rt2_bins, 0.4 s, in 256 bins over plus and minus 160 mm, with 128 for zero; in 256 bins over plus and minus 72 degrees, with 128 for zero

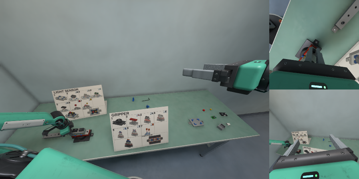R 436 -102 1507, 64 70 -32, 71 -69 -11, 110. L 313 576 935, 0 0 -100, 67 74 1, 14. Base. Head 15 40. Camera 136 25 1638, 74 20 -64, 26 -96 0

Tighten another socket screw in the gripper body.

0 128 128 128 128 128 128 0 131 130 128 128 128 73 250 128 128 128 128 128
